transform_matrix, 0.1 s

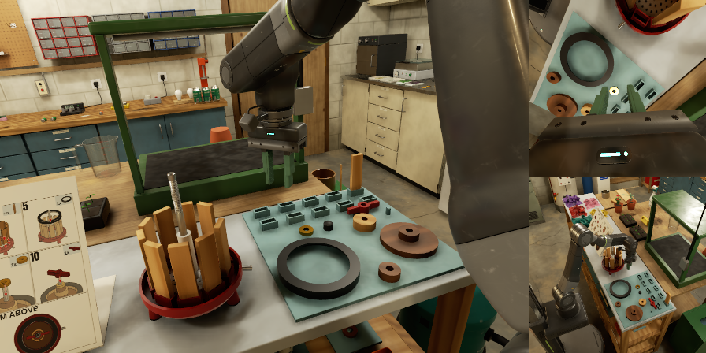R 567 87 191, 0 1 -100, 72 69 1, 34. Base. Camera -14 273 471, 88 -24 -41, -29 -96 -7
matrix: -0.694 0.720 0.001 0.567 0.720 0.694 0.007 0.087 0.004 0.006 -1.000 0.191; gripper: 0.034
base: 0.000 0.000 0.000

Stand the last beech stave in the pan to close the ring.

matrix: -0.601 0.799 0.003 0.594 0.799 0.601 -0.002 0.040 -0.004 0.001 -1.000 0.188
